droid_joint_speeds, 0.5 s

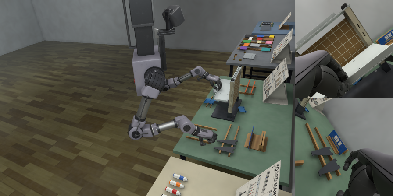R joints -31 8 132 -1 -49 0, 351 -304 86, 26 -11 -96, 96 11 25, 29, tips 15 16 109, 24 77 109, 5 44 74, -11 40 66, -27 37 60. L joints 7 22 111 47 -61 -23, 555 271 165, 33 -21 -92, -79 47 -40, 0, tips 16 -40 124, 21 -53 126, 5 -52 125, -12 -43 55, -28 -40 51. Torso joints 432. Base. Camera 48 -1433 1095, -5 87 -49, 99 -1 -10

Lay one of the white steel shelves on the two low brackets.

[0.00, 0.00, 0.00, 0.00, 0.00, 0.00, 0.70, 0.000, 0.000, 0.000, 0.000, 0.000, 0.000, 0.000, 0.000, 0.000, 0.000, 0.000, 0.000, 0.000, 0.000, 0.000, 0.03, -0.01, -0.06, 0.05, -0.01, -0.08, 1.00, 0.000, 0.000, 0.000, 0.000, 0.000, 0.000, 0.000, 0.000, 0.000, 0.000, 0.000, 0.000, 0.000, 0.000, 0.000, 0.000, 0.000, 0.000, 0.000]
